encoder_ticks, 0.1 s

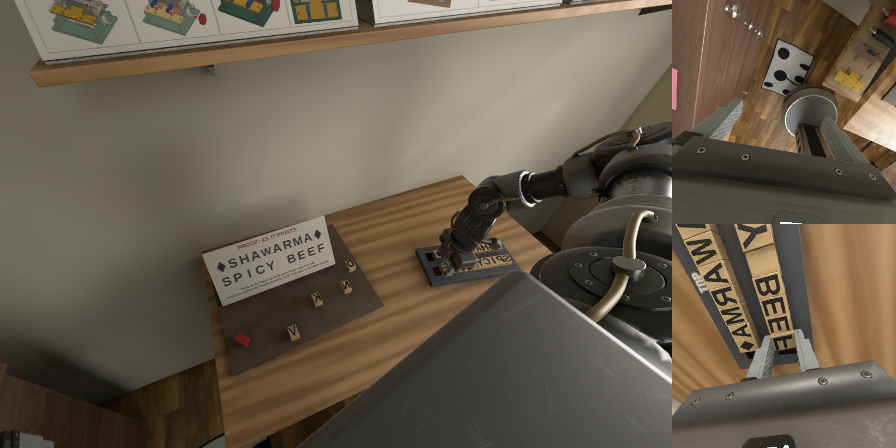R joints 67 81 -112 99 -42 -12 39, 323 -585 41, 8 -3 -100, -90 42 -8, 29. L joints -59 141 26 128 -42 -4 163, 399 345 204, 0 0 -100, 0 -100 0, 110. Torso joints 848. Base. Head -35 47. Camera 114 -46 744, 56 -39 -73, -57 -82 0
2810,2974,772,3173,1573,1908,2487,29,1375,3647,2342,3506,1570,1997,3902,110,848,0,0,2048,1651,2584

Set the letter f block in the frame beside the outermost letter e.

2831,2951,755,3126,1534,1966,2485,21,1377,3646,2342,3509,1569,1996,3904,110,848,0,0,2048,1651,2584
